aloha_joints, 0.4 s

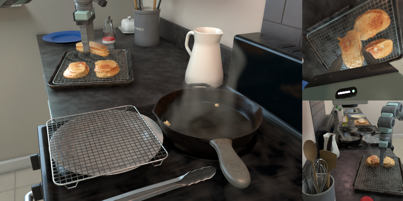R joints -114 18 27 12 31 -36 -103, 221 615 104, 0 5 -100, 4 -100 -5, 70. Torso joints 488. Base. Camera 608 -491 431, -11 88 -45, 99 12 -1
[-1.998, 0.319, 0.469, 0.209, 0.536, -0.635, -1.804, 0.64, 0.488, 0.000, 0.000, 0.000]

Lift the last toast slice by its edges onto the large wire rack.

[-1.966, 0.348, 0.364, 0.158, 0.369, -0.574, -1.867, 0.64, 0.488, 0.000, 0.000, 0.000]
